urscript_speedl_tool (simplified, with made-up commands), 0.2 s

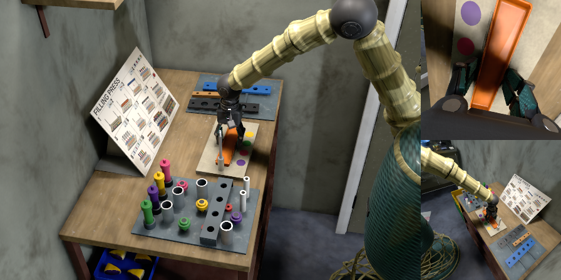R 34 1096 1252, 0 100 0, -97 0 25, 64. Camera 1140, -2 66 75, 100 3 0

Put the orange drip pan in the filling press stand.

speedl(in_tool([0.000, -0.001, 0.014, 0.00, 0.00, 0.00]), a=5)
rq_move(110)
